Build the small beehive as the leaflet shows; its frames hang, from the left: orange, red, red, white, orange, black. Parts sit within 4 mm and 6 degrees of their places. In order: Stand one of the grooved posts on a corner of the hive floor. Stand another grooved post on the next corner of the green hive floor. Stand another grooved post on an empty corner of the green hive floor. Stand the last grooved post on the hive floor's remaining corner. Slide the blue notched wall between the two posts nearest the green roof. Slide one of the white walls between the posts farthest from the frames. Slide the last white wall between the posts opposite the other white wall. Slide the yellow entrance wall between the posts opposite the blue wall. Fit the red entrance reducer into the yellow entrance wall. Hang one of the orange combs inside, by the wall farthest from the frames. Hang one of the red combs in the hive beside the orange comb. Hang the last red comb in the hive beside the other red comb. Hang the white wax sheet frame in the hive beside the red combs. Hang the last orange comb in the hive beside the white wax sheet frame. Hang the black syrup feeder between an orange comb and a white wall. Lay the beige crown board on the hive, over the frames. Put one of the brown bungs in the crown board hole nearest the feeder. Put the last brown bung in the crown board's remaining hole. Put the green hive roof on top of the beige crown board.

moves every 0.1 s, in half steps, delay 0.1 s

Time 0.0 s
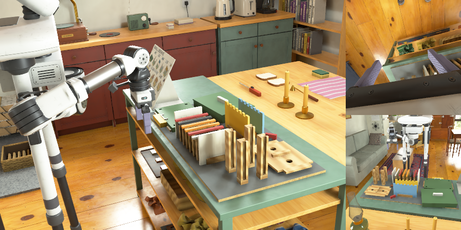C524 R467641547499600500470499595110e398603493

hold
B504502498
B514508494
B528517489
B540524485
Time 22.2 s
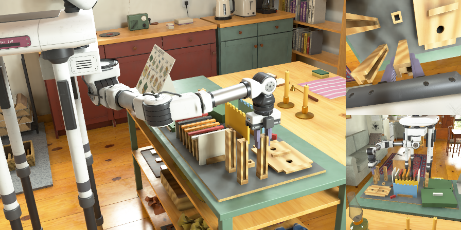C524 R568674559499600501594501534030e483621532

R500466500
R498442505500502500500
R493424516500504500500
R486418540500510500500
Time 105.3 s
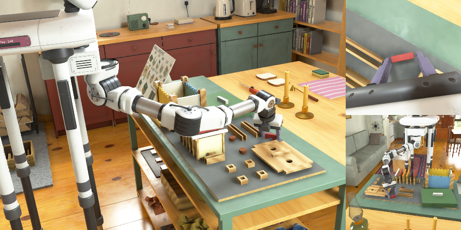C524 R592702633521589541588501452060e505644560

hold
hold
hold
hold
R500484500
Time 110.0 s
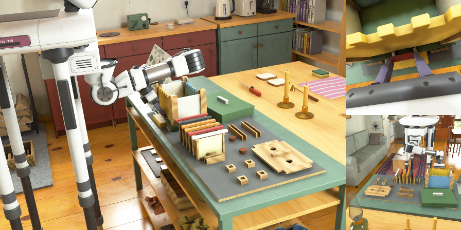C524 R472691695542590515534500406049e513611629

R507506501
R510506503
R510506503
R510506503
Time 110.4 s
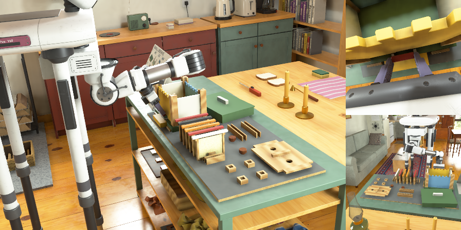C524 R474692695542590515534500406049e513611628

R510506503
R506508500
R502510499
R500512500
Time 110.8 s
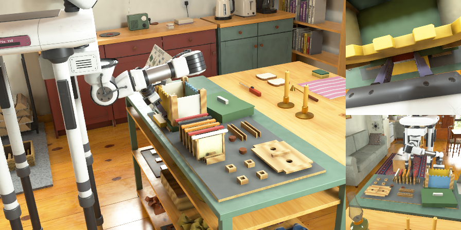C524 R475693695542590515534500406049e514612628

R501512502
R500510500
R500508500
hold
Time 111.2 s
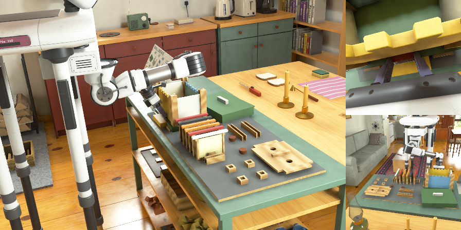C524 R476695695542590515534500406049e514613628

hold
R500500500
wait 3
R500500500500500500513
hold
hold
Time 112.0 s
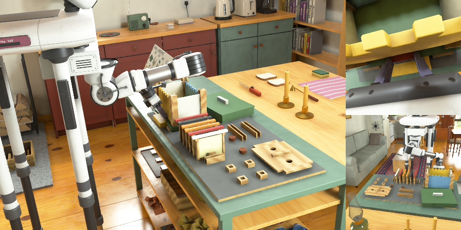C524 R476696695542590515534500406049e514614628

hold
hold
hold
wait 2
R497484499
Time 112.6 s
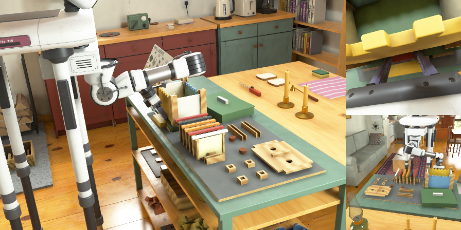C524 R476696695542590515534500406062e514614628

R492462497
R487432494
R485408491500500500466
R491396489
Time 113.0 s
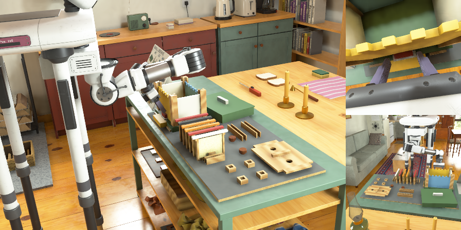C524 R474685694542590515534500406062e513609627

R503392486499500503500
R511394480
R517396474498500505500
R527404461497500508500
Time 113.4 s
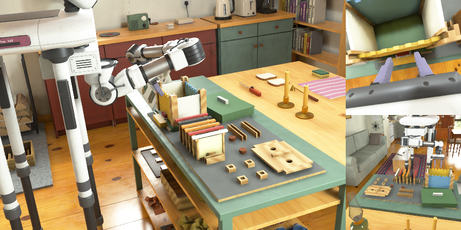C524 R475663691540590515534500406043e512598619

R536416446496500510500
R547442429494500513500
R553468418493500516500
R557498412493500516500e500548377
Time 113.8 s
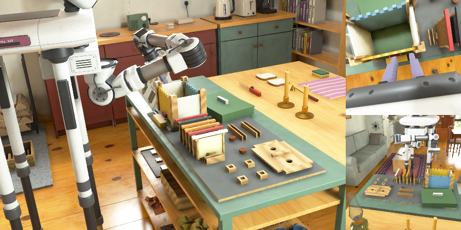C524 R483647679533594512534500406028e512594599

R559520411493502516500
R557538412493502516500
R554546415493500516500
R553550418493500516500
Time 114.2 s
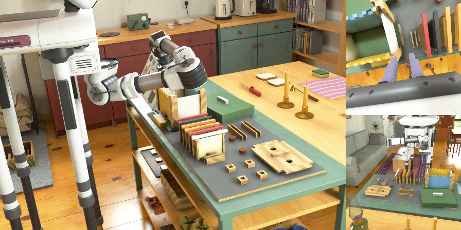C524 R494652660521597508534501406028e511605573

R553550418493500516500
R551552419493500514500
R551552419493500514500e457550427
R551550419493502514500e457546436
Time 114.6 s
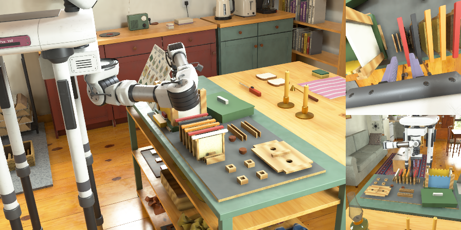C524 R505663643510599504534501406028e503617553

R548546422494502513500e458540444
R538536439496500510500
R527524459497500508500
R513514480
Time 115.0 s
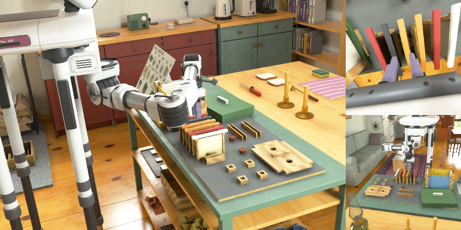C524 R514672629501600501534501406028e494626542

hold
R500500500
hold
R500502500
R500518500
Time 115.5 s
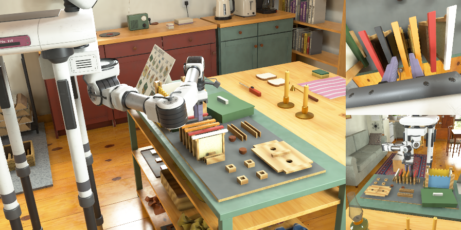C524 R515673627500600500534501406028e493627540

R500534500500498500500
R500538500
R500532500
R500518500
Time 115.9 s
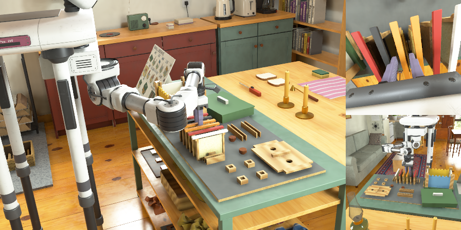C524 R515679627500600500535501406028e492629540

hold
R500500500
R500500500500500500479
hold
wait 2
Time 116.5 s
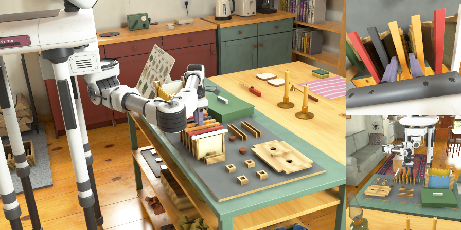C524 R515681627500600500535501406028e492630540

hold
hold
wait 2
R500486500
R501470502
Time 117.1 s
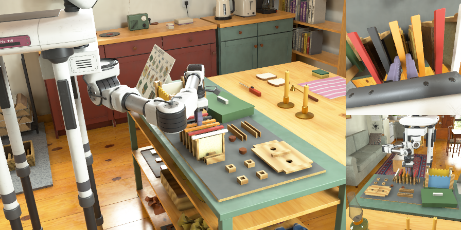C524 R515681627500600501535501406014e492630540

R501446502
R500424500
R499404503e499414503
R499396507e499406507
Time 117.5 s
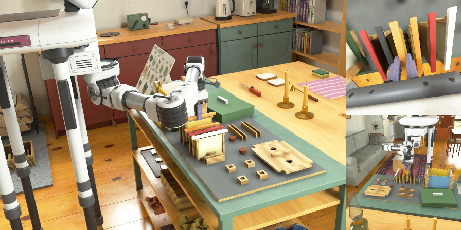C524 R515670627500600500535500406014e493625540

R496392512e493394514
R495394519e495406519
R492398529
R490404539
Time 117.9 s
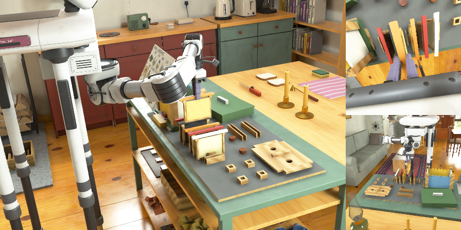C524 R515648629500600500534500406014e492604543

R486414555
R481426570
R476448585e536466578
R474468595e542478587
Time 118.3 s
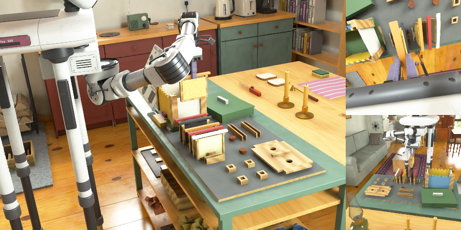C524 R512630640500600500534500406014e496591554

R474490601e536478589
R472506602e530480589
R472516600
R472518600502502499500e525494593
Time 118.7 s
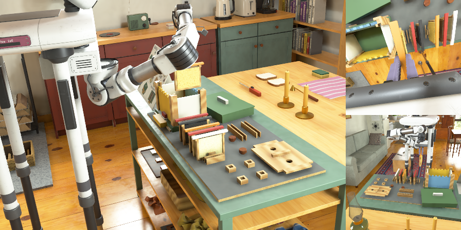C524 R507627661500600499534499406014e504586573

R472520602e532520601
R472520602e530526605
R474520601
R473520599
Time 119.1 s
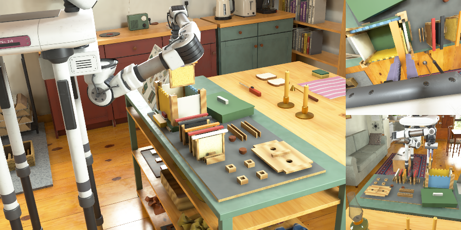C524 R501631683500600499533500406014e510588595

R472518600
R472518602
R473518599
R476518594
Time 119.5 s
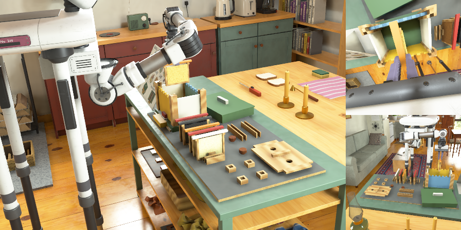C524 R495635704500600499533499406014e509588616

R482514572
R490508545
R496504523
R497502510501500502500
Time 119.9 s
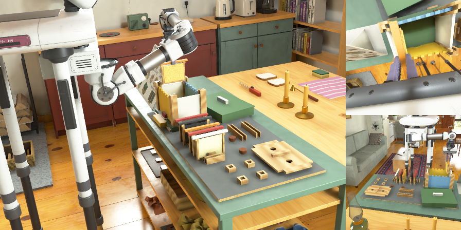C524 R491638720500600499533499406014e506590631

R499500503
hold
hold
R500514500
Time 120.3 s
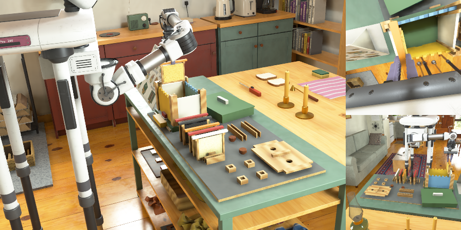C524 R490639721499600499533500406014e506590633

R500532500
R500558500
R500576500
R500588500
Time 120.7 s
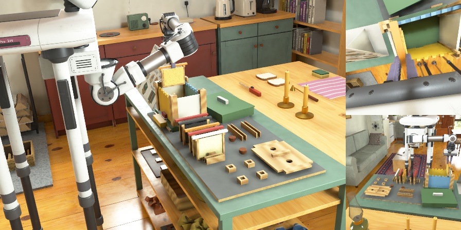C524 R490646721499600499534500406014e507593633

R500586500e514546503
R499572498
R500554500
R500534500
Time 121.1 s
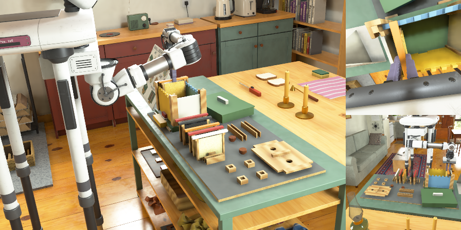C524 R490663721499600499534500406014e510602633

R500522500
R500516500
R500514500
R500508500
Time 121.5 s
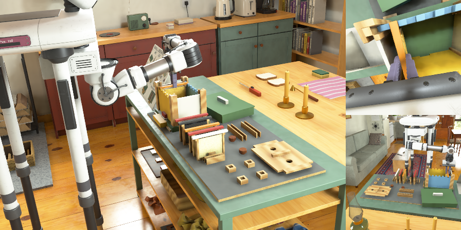C524 R490669721499600499533500406014e510605633

R500502500
hold
hold
R500502500500500500510
R500502500500500500507
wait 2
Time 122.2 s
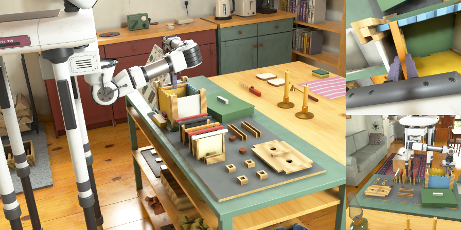C524 R490670721500600500534500406014e510605633

hold
hold
hold
hold
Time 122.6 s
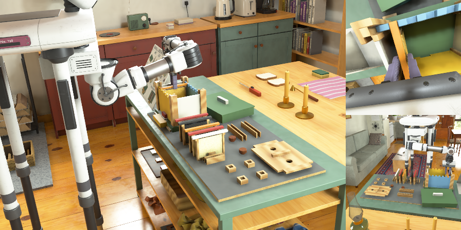C524 R490671721500600500534500406021e510605633

hold
R500480500
R500456500
R502424495
R503404486500500500508
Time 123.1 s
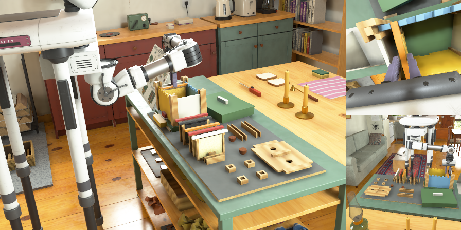C524 R490666721499600500534500406021e510603633

R507402465
R515416440
R522450416
R524484400
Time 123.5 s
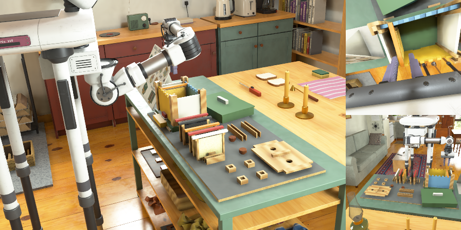C524 R492647714500600500533500406029e509594625

R526512394e517508394
R526530394e514518395
R528544398e508524397
R527550401e502528400
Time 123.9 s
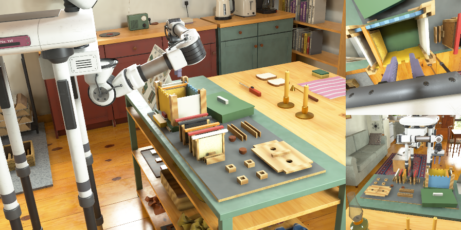C524 R497647692500600500533500406029e512594603

R525552401e496530400
R523554402e491532402
R525554401497500499500e484532403
R525554403
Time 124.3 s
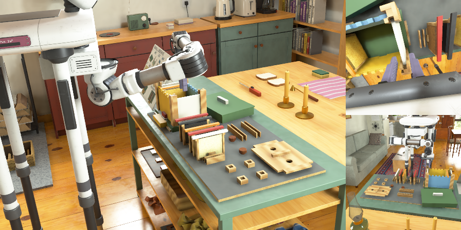C524 R502658671499600500533501406029e512600581

R524552404
R521550409500500500500
R518540428
R513528452
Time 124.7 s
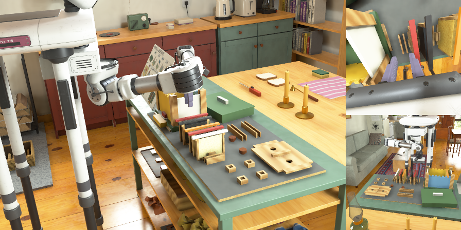C524 R507669651500600500534500406029e505607561

R507514475
R503504490
hold
hold
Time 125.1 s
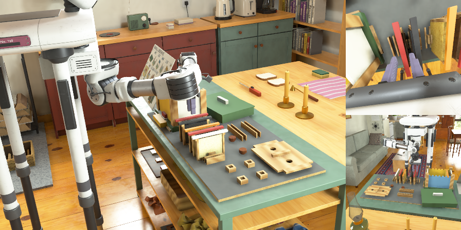C524 R509673645500600501534501406029e502609554

R500518500
R500536500
R500540500
R501532502500498500500
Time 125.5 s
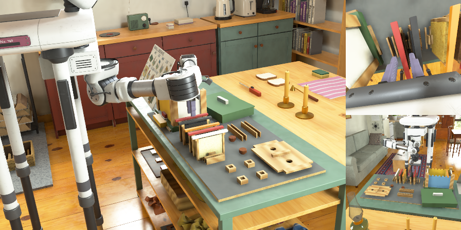C524 R508676645500600500534500406029e502611555

R501518502
R500506500
hold
R500500500500500500478
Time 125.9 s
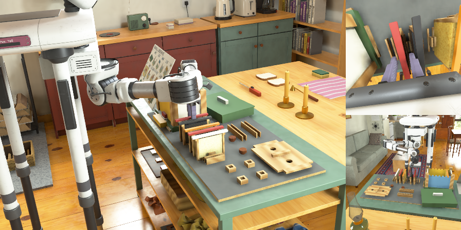C524 R509681645500600500535500406029e503613555

R500500500
hold
hold
hold
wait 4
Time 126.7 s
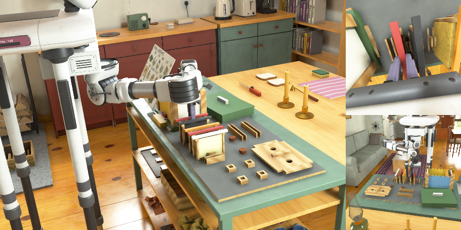C524 R508681645500600500535500406014e503613555

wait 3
R500486500
R500468500
R500440500
R500416500
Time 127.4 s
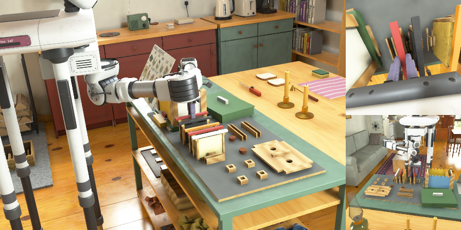C524 R509678645500600500535500406013e503611555

R500400504e493458503
R497392510e494454513
R496390517e497452519
R495392524
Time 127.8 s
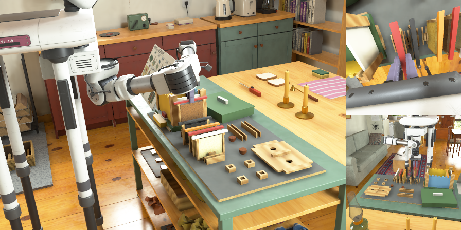C524 R509658645500600500534500406013e501602556

R490396539
R487404553
R482424572
R480444588
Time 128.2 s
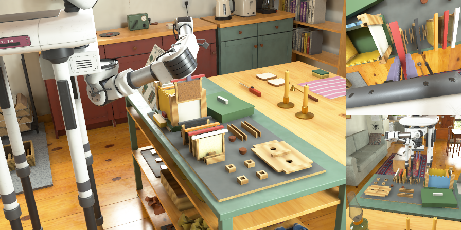C524 R507636653500600500534500406013e502591564

R476470600500502500500e531488602
R476492607e537512608
R475512607e530514605
R474524606
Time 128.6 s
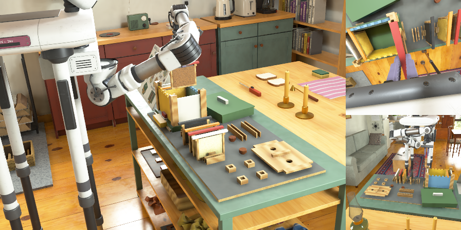C524 R503628673500600499534499406013e507587586

R474528606
R476528607
R478528604
R478528600
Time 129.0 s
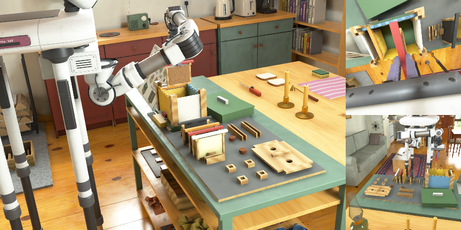C524 R497634696500600499534499406013e509587608

R481522577
R490514549
R497508525
R498504512
